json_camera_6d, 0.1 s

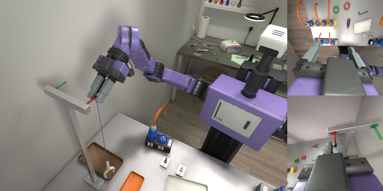R -141 4 528, -43 89 -17, -86 -35 36, 20. L 483 208 369, -3 75 66, -76 -45 47, 94. Base. Camera 905, 3 -75 -66
{"right": {"position": [-0.141, 0.004, 0.528], "rotation": [-0.263, -0.300, -0.917, -0.862, -0.355, 0.363], "gripper": 0.020}, "left": {"position": [0.483, 0.208, 0.369], "rotation": [-0.647, 0.488, -0.586, -0.762, -0.446, 0.471], "gripper": 0.094}, "base": [0.000, 0.000, 0.000]}

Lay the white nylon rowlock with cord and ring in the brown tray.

{"right": {"position": [-0.136, -0.002, 0.536], "rotation": [-0.265, -0.296, -0.918, -0.863, -0.352, 0.363], "gripper": 0.015}, "left": {"position": [0.484, 0.208, 0.369], "rotation": [-0.647, 0.488, -0.586, -0.762, -0.446, 0.470], "gripper": 0.094}, "base": [0.000, 0.000, 0.000]}
